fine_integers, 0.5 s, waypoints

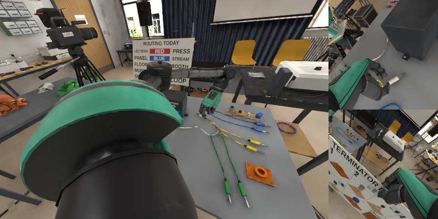R 582 -330 372, -6 0 -100, 71 70 -4, 0, tips 15 40 125, 21 53 126, 3 51 123, -12 48 122, -27 48 108. L 432 453 54, 12 9 -99, 93 35 15, 22, tips 15 -30 123, 23 -67 125, 6 -67 125, -10 -41 65, -21 -39 59. Base. Head 69 37. Camera 72 81 480, 23 74 -63, 93 -36 -9
58201,-33028,37231,-11923,-28435,365,0,1530,4017,12451,2082,5281,12606,253,5062,12284,-1233,4796,12157,-2686,4813,10821,43238,45337,5351,17549,25354,2203,2204,1534,-2968,12337,2328,-6684,12492,621,-6660,12468,-978,-4054,6495,-2112,-3942,5895,0,0,0,12037,6517

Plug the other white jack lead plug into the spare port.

58181,-32995,37333,-11923,-28438,356,2,1357,7322,10751,1877,2880,11433,515,4311,11895,-1159,4358,11974,-2696,4824,10888,42962,46158,2014,17983,26107,467,2377,1466,-2735,12403,2348,-6664,12517,622,-6680,12489,-976,-4033,6587,-2127,-3937,5987,4,1,0,12026,6512
